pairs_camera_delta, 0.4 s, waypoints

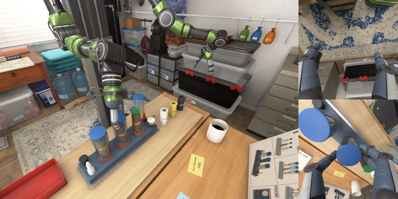R -116 77 512, 0 80 59, -9 -59 80, 47, tips 0 -32 144, 12 32 146, -12 33 146. L 392 -221 1002, 0 81 59, -55 -49 68, 126, tips 0 75 145, 12 -74 147, -12 -74 147. Base. Camera 1383, -1 -81 -59

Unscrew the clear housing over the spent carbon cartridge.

R: position x=+1 y=-1 z=+0 rotation rx=-0.7 ry=-20.0 rz=-15.0 grip=+1 thumb thumb_x=+0 thumb_y=-1 thumb_z=+0 index index_x=+0 index_y=+2 index_z=+0 middle middle_x=+0 middle_y=+2 middle_z=+0 | L: position x=+0 y=+0 z=+0 | base forward=+0 left=+0 turn_left=+0.0
